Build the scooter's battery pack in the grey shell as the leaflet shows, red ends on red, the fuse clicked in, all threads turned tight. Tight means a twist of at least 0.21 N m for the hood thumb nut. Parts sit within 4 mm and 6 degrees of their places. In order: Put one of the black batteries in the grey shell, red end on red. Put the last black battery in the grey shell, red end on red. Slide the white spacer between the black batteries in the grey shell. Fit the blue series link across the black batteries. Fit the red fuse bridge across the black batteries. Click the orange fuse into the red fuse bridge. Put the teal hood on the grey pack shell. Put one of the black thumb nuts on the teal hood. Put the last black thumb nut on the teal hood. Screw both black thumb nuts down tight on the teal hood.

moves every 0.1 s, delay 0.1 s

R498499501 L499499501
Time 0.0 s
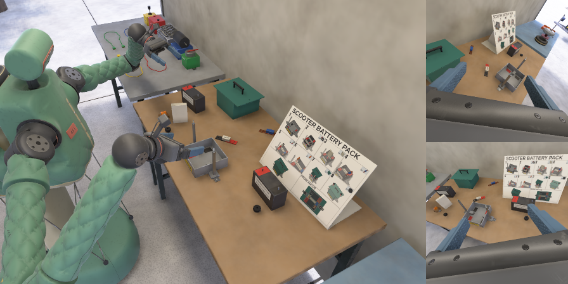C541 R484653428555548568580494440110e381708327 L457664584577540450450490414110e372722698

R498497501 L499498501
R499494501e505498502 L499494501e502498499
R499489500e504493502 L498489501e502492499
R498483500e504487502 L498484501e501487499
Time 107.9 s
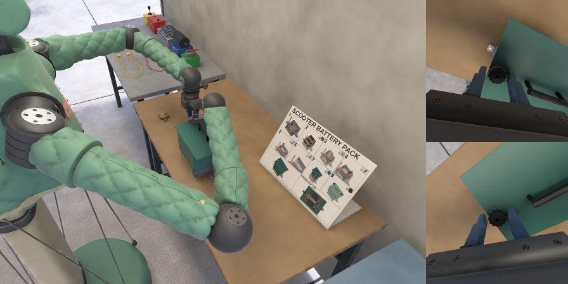C541 R504713486500600501486499599040e511663360 L480713533500600500559500419040e397654627

R499499500500443500500 L499499500500443500500
R499498500500444500500 L499499500500444500500
R498498500500444500480 L498499500500445500480e501511496
R499498500500460500500 L498498499500461500500
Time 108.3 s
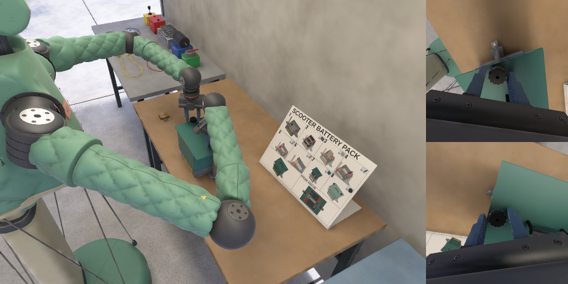C541 R504713486499600500412499548040e512659360 L480713533500600500600500499040e396660627

R499499500500484500500 L499498500500483500500
R499499500499514500500 L499499500500513500500
R499499500499539500500 L497499499500539500500
R499499500500553500500 L497499499500553500500
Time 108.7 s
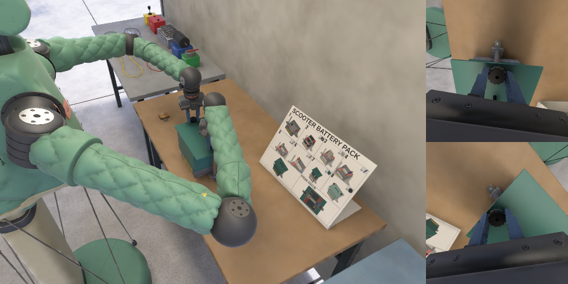C541 R504713486499600500403499523031e512658360 L480713533500600500597500526031e396660626

R499499500500557500500 L497499499500557500500e506487500
R499499500500558500500 L498499499500558500500
R499499500500557500500 L497499499500557500500
R499499500500558500500e498510504 L497499499500559500500
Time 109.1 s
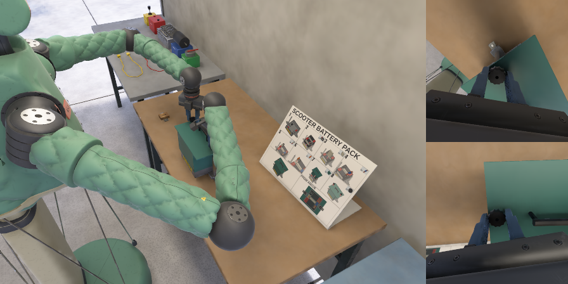C541 R504713486499600500438499578031e511662360 L480713533500600500592500460031e397655627

R499499500500556500500 L497499500500558500500
R499499500500557500500 L497499499500559500500
R499499500500557500500 L497499499500558500500e504490500
R499499499499556500500 L498499499500557500500
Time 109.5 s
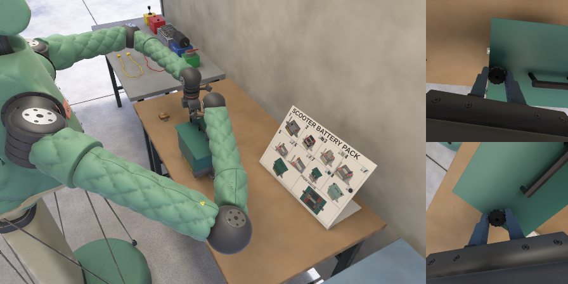C541 R504713486500600501517499599031e510666360 L480713533500600500532500405031e398651628

R499499499500557500500 L498499499500558500500
R499499499500556500500 L498499500500557500500e503492500
R499499499499557500500 L498499499500558500500
R499499499500557500500 L497499499500558500500
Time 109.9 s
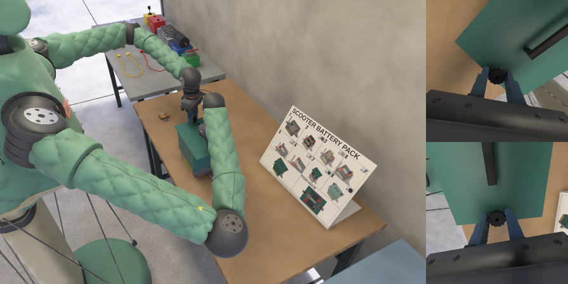C541 R504713486500600501589499546031e508671360 L480713533500600500445500417031e399647628

R499499499500556500500 L498499500500558500500e503492500
R499499499500557500500 L498499499500559500500
R499499499500557500500 L498499499500558500500
R499499499500557501500 L498499499500558500500e504492499
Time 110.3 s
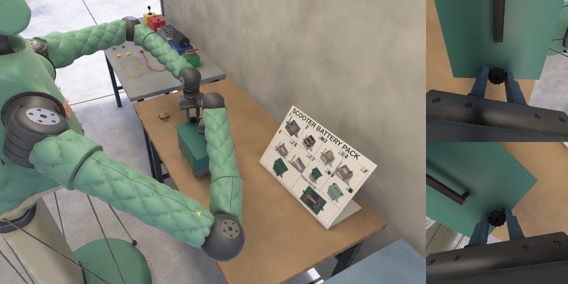C541 R504713486501600500594499467031e506678361 L480713533500600500401500484031e399643628

R499499499500556501500 L498499499500558500500
R499499499500556500500 L498499499500557500500
R498499499500556500500 L498499499500557500500e504492499
R498499499500557500500 L498499499500557500500
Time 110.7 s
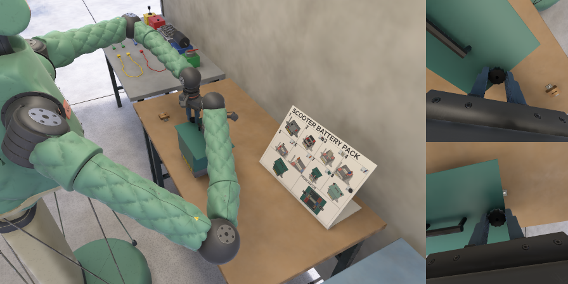C541 R504713486501600500549499413031e503684363 L480713533500600500416500554031e400639628

R498499499500557501500 L498499499500558500500
R498499499500556501500 L498499499500557500500
R498499500500557500500 L498499499500558500500
R498499500500557500500 L498499499500557500500e504494498
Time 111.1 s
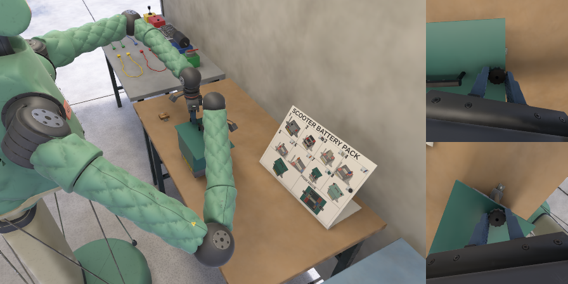C541 R504713486500600499469499405031e500693365 L480713533500600500482500598031e401636628

R498499500500556500500 L498499499500557500500
R498499500500543500500 L498499499500544500500
R498499500500521500500 L498499499500522500500
hold
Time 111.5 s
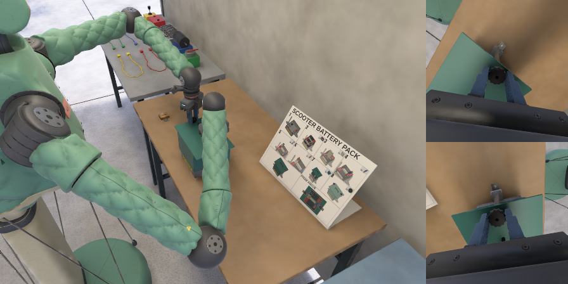C541 R504713486500600499410500456031e495700368 L480713533500600500558500581031e401633628

hold
L499499500
hold
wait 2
R499499500500497500510e504495501 L498499499500497500510
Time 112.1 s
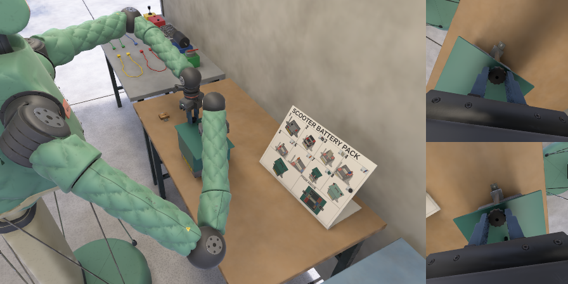C541 R504713486500600499406500465031e495701368 L480713533500600500566500575031e401633628

R498499500500491500500e509485497 L498499499500492500509
R498499500500477500500e513477494 L497499499500478500500
R499499500500463500500 L498499500500464500500
R500498500500454500500 L499499500500453500500
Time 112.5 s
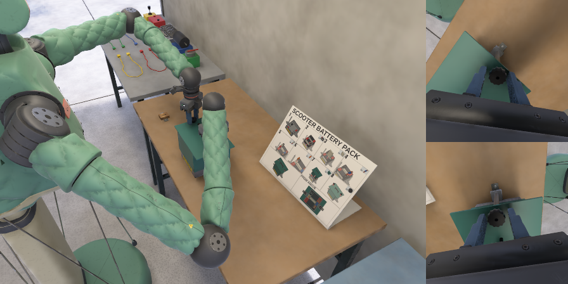C541 R504713486500600499416500445041e498695366 L480713533500600500548500588040e401633628

R499498500500448500500 L499499500500447500500
R499498500500445500500 L499498500500445500500e501508499
R498499500500443500500 L499498500500443500500
R499498499500443500500 L499499500500443500500
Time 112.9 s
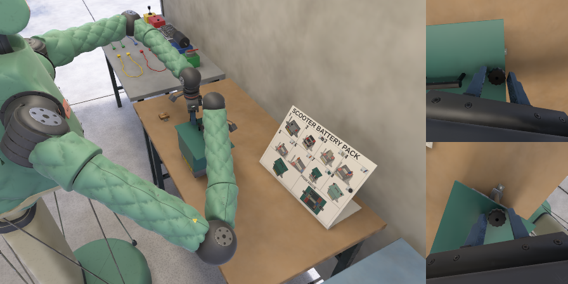C541 R504713486500600499467499406041e502687364 L480713533500600500484500599040e400636628

R499498500501443500500 L499499499500443500500
R499498500500444501500 L499499499500444499500
R499499500500444500500 L498499500500444499500e499510499
R499498500500444500500 L498499500500444500500
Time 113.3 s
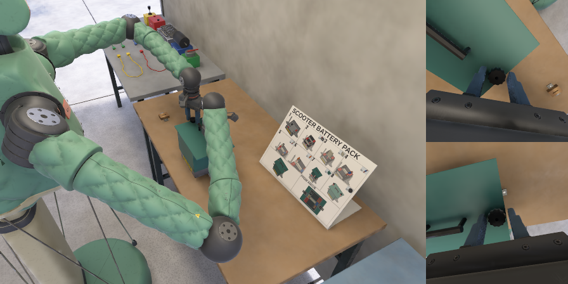C541 R504713486500600499556499417041e505680362 L480713533500600500411500546040e400641628

R498498500500444500500 L499498500500444500500
R498499500500443500500 L499499500500443500500e501511498
R499498500501444500500 L499499500500444500500
R499498500500443500500 L499499500500443500500
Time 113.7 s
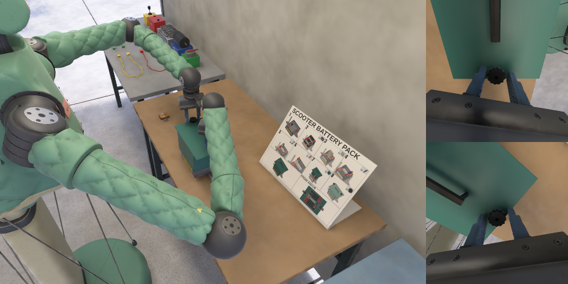C541 R504713486501600500599499484041e507673361 L480713533500600500405500468040e399644628

R499498500500443500500 L499499500500443500500
R499499501500443500500 L498499500500443499500e500510498
R499499500500444500500 L498499500500444500500
R498498500500444500500 L499498500500444500500
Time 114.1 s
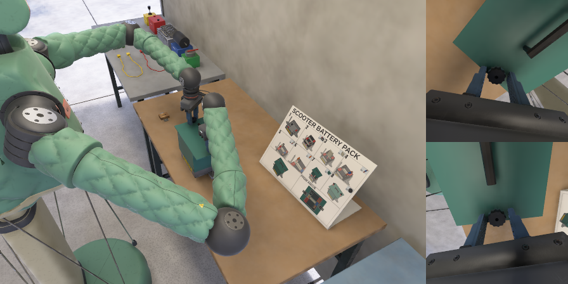C541 R504713486501600500579499562041e509668360 L480713533500600500460500408040e398648628

R498498500500444500500 L499499500500444500500
R499498500500443500500 L498499500501443500500
R499499500500443500500 L499498500501443500500e501512497
R499499500500444500500 L499499500500444500500
